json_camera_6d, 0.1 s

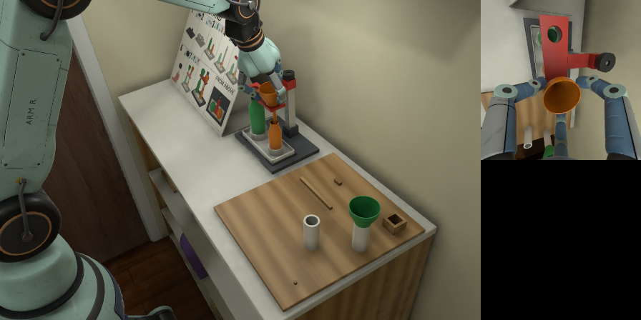R 73 -161 970, 33 56 76, 94 -23 -24, 52, tips 0 -33 146, 31 17 146, -29 17 146. Base. Camera 714, -11 -76 -65
{"arm": {"position": [0.073, -0.161, 0.970], "rotation": [-0.041, -0.794, 0.607, 0.942, -0.234, -0.242], "gripper": 0.052, "thumb": [0.000, -0.033, 0.146], "index": [0.031, 0.017, 0.146], "middle": [-0.029, 0.017, 0.146]}, "base": [0.000, 0.000, 0.000]}

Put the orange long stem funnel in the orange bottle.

{"arm": {"position": [0.073, -0.161, 0.970], "rotation": [-0.042, -0.794, 0.607, 0.941, -0.236, -0.244], "gripper": 0.067, "thumb": [0.000, -0.042, 0.146], "index": [0.037, 0.021, 0.146], "middle": [-0.036, 0.021, 0.146]}, "base": [0.000, 0.000, 0.000]}
